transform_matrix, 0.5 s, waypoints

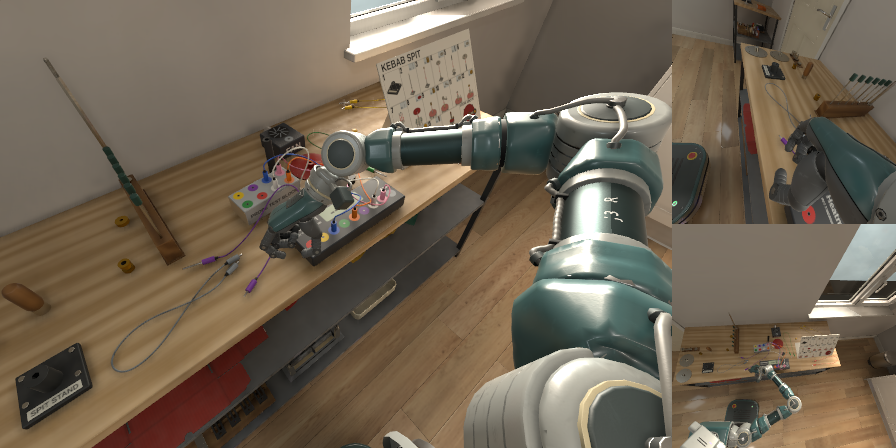R 445 -143 118, -25 12 -96, 44 90 0, 15, tips 17 26 106, 17 68 108, 6 44 74, -10 40 66, -21 39 60. Base. Camera 119 -44 599, 57 -33 -76, -51 -86 0
matrix: -0.860 0.445 -0.251 0.445 0.427 0.896 0.122 -0.143 0.279 -0.002 -0.960 0.118; gripper: 0.015; thumb: 0.017 0.026 0.106; index: 0.017 0.068 0.108; middle: 0.006 0.044 0.074; ring: -0.010 0.040 0.066; little: -0.021 0.039 0.060
base: 0.000 0.000 0.000

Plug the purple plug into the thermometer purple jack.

matrix: -0.575 0.772 -0.270 0.506 0.703 0.635 0.321 -0.071 0.420 -0.006 -0.908 0.026; index: 0.018 0.068 0.108; middle: 0.006 0.043 0.075; little: -0.021 0.039 0.059
